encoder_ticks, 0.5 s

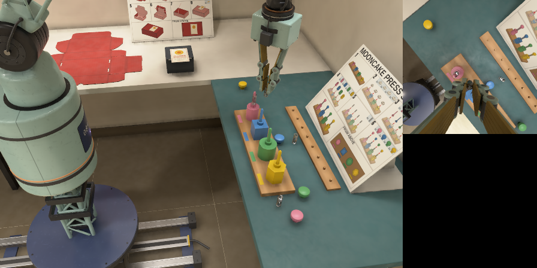R joints 4 36 109 2 35 -50, 759 -42 989, 1 2 -100, 71 -71 0, 14. Torso joints 155. Base. Camera 417 -946 1627, 10 73 -67, 99 -14 0
2091,2455,3285,2068,2444,1478,14,155,0,0,2048

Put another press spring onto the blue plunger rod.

2140,2440,3312,2052,2438,1442,8,155,0,0,2048
